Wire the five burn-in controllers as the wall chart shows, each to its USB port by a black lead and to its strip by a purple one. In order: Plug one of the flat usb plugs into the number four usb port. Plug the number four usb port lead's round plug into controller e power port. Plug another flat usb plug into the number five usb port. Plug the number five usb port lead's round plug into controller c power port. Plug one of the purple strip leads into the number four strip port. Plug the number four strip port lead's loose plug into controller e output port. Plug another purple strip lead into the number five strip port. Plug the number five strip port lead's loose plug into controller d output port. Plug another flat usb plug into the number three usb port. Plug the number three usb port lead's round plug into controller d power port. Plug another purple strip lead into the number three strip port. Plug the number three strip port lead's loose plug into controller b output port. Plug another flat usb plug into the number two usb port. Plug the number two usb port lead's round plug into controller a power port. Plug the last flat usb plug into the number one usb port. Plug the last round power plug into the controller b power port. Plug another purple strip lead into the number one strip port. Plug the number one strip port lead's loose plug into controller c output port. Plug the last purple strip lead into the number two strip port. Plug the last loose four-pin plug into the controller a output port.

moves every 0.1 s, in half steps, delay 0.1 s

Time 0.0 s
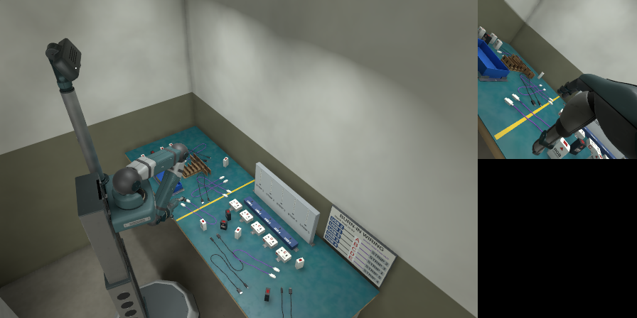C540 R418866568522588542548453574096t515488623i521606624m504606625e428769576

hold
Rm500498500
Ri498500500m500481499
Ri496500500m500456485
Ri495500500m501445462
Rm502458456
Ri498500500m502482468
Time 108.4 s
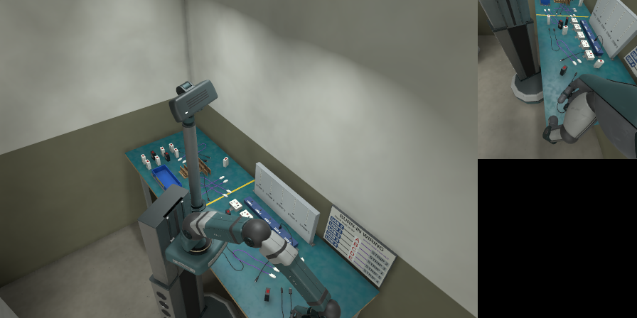C540 R555834389461584462495540592019t517523607i517570608m506543574e518735427

R506508523502494502500t500504499i500496499m500500499
R513514545503490505500t500501500i500499500m500500499
R516520563505486507500t501504499i501496499m500500499
R517526582507482509500t500499500i500501500m500500501
R515532592506478511500t500499500m500500501
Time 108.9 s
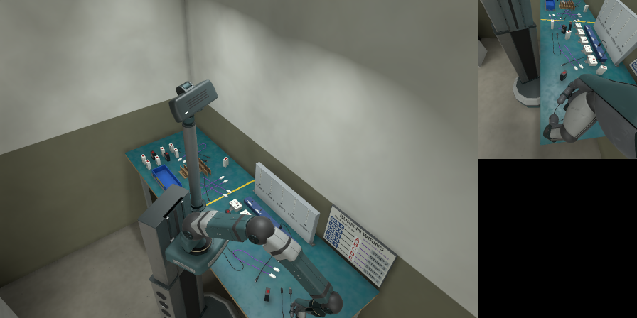C540 R558839402461583460484536592014t517527606i518567607m506543574e523736433

R510534597506476513500
R506534598506476513500
R500534597506476513500
R494536596506476515500
R490536596506476515500
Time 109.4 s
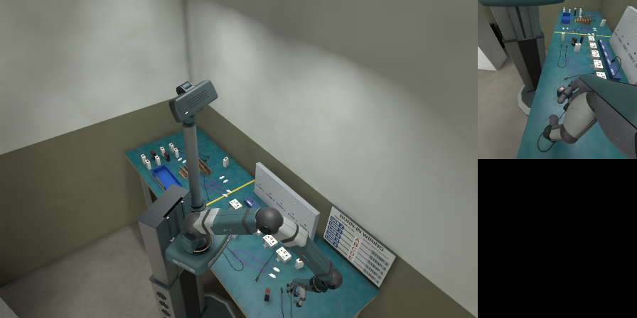C540 R560848429460580456460528587016t517525606i517569607m506543574e532741447

R486536595504474515500
R480538594504474515500
R475538591503474517500
R469538590503474517500
R465540589501474516500
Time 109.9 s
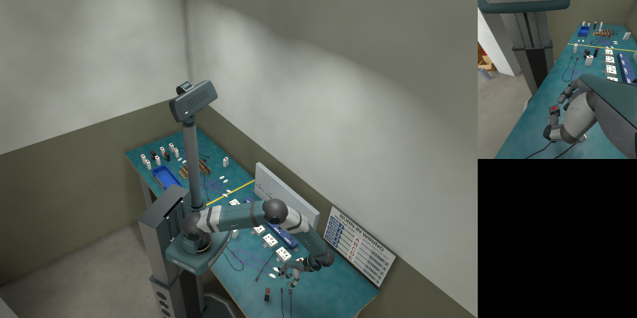C540 R555857455460576448437518575016t517525606i517569607m506543574e539748465

R459540588501472516500
R454540584501472516500
R448542581499472516500
R445542576497472516500
R444544568497472516500
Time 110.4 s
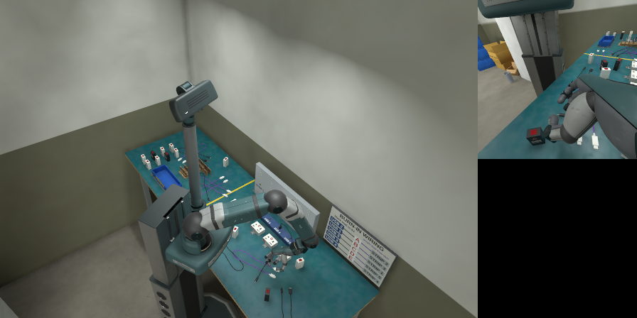C540 R543868478464569437417507556016t517525606i517569607m506543574e540757486

R448548556497476516500
R459556540498482512500
R469564525499486508500
R484570514
R493572503
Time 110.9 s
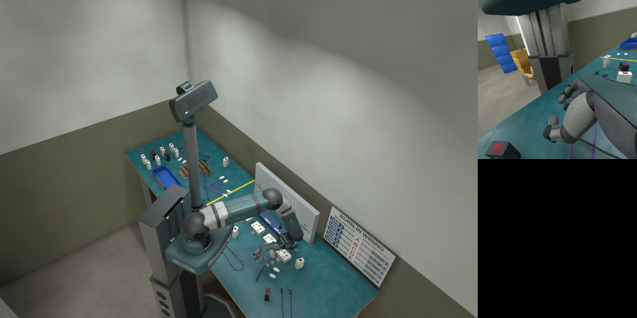C540 R533883488468564430409500541016t517525606i517569607m506543574e539773500

R500568498
R500558498502500500500
R500542500
R500526500
R500512500
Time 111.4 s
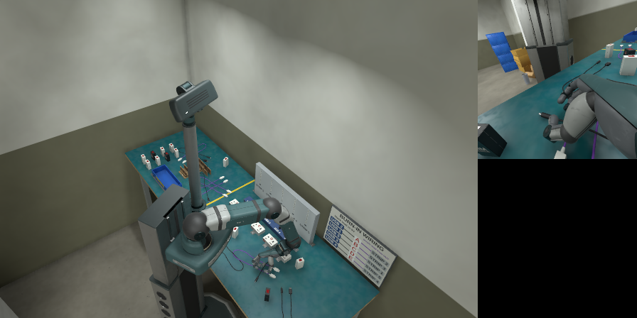C540 R533896488468564430409499541016t517525606i517569607m506543574e539786500

hold
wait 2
R495504495
R490508488500502500500
R483512481500504500500
R478516476500506500500
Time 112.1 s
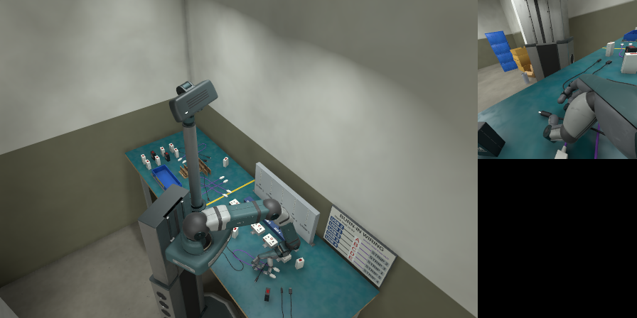C540 R532898486467564431409500542016t517525606i517569607m506543574e539788499

R476520476500506500500
R479522480500506500500
R486522488
R493520495
R498518500
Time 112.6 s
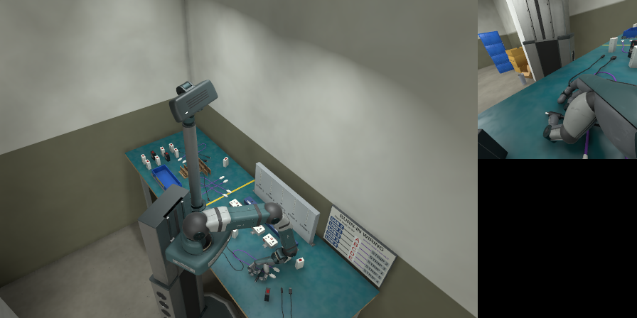C540 R527904482465564432411500546016t517525606i517569607m506543574e540791496

R500512500
R500506500
hold
hold
Rt500504500i500495500
hold
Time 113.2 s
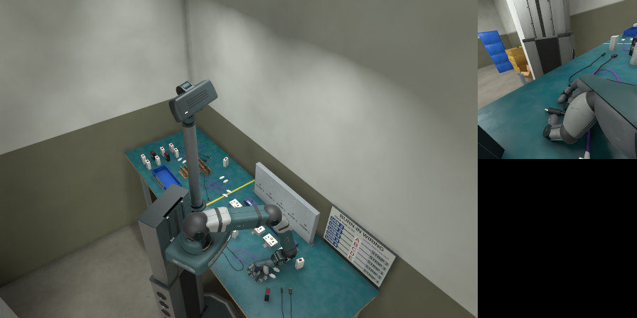C540 R527905482465565432411499546016t517525606i517569607m506544575e540792495

Rt500504500
Rt500503500i501495500
Ri501495500
Rt500498500
Rt499496500i500495500
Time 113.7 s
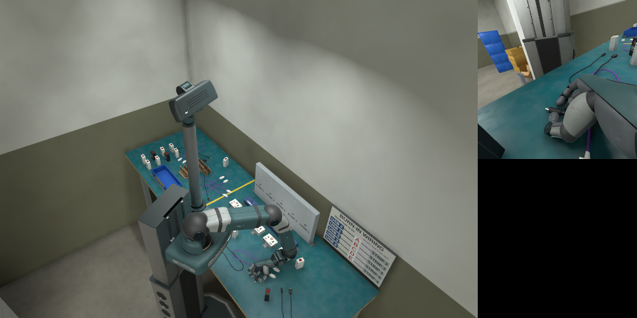C540 R527906481465565433411499546008t518530606i518561608m506544575e540792495

Ri500495500
Ri500495500
Ri501495500
Ri501495500
Rt500500501i500499499
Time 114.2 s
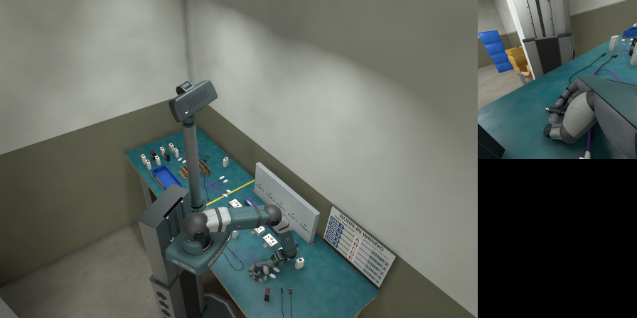C540 R527906481464565433411499546007t517527606i519554608m506544575e540792495

Rt500503499i500498498m500500498
Rt500506499i500497498m500500497
Rt500506498i501496498
Ri501496498m500500497
Rt500504499i501494498m500500497
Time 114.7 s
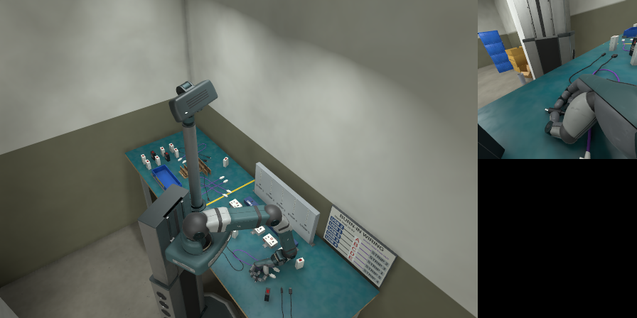C540 R527906481465565433411499546003t518531606i519553607m506544573e540792495

Rt500504498
Rt500504498i501493497m500500497
Rt499505498i501492496m500500497
hold
Rm500500497
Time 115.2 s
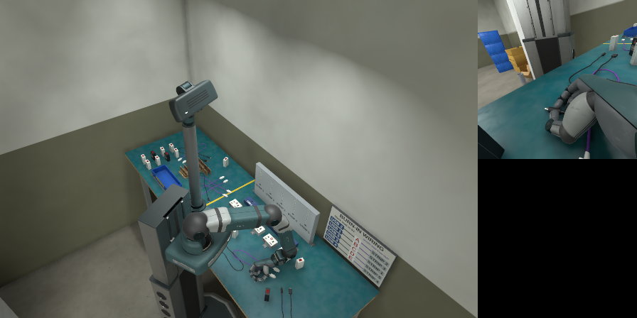C540 R527906482465565432411499546001t519533607i519553609m506545570e540792496

hold
Rt499505497i502491495m500500497
R498500500
R498494500m500500497
R498484500
R500476500t500503498i500492496m501500497
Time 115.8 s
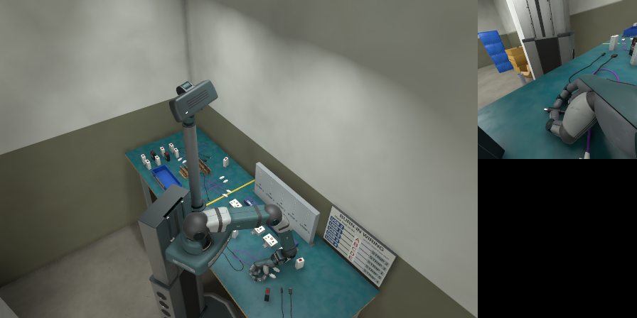C540 R526905481465564432411500546001t518533607i520554609m506545565e540791496

R500474500t500502498i500494496m501499499
R500472500m500499501
R500478500m500499502
Rm500500502
hold
